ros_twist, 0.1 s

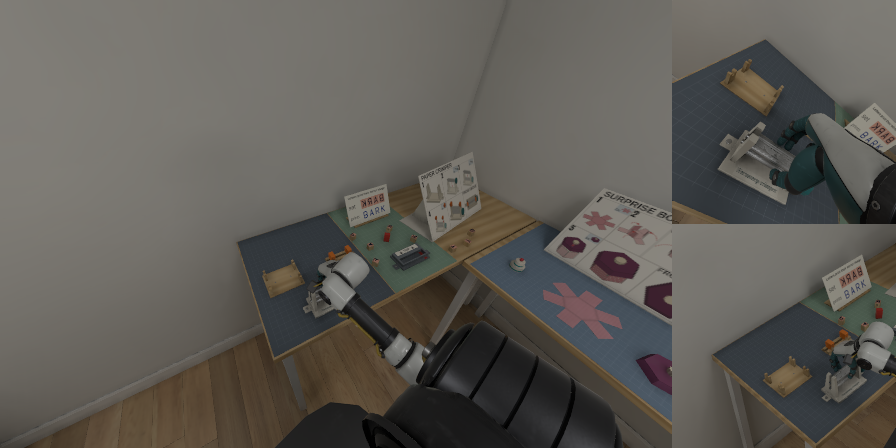R 427 -345 68, 0 1 -100, 98 -21 0, 37, tips 15 21 124, 24 73 125, 6 73 126, -10 41 60, -22 40 55. Base. Head -41 39. Camera 58 -60 731, 58 -50 -64, -65 -76 0

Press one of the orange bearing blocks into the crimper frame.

twist: {linear: {x: 0.000, y: 0.000, z: 0.049}, angular: {x: 0.00, y: 0.00, z: 0.00}}
gripper: {position: 0.060}
thumb: {thumb_x: 0.000, thumb_y: -0.112, thumb_z: 0.000}
index: {index_x: 0.000, index_y: 0.122, index_z: 0.000}
middle: {middle_x: 0.000, middle_y: 0.112, middle_z: 0.000}
ring: {ring_x: 0.000, ring_y: 0.000, ring_z: 0.000}
little: {little_x: -0.009, little_y: 0.008, little_z: 0.000}
cmd_vel: {linear: {x: 0.000, y: 0.000}, angular: {z: 0.00}}
head: {pan: 0.00, tilt: 0.00}
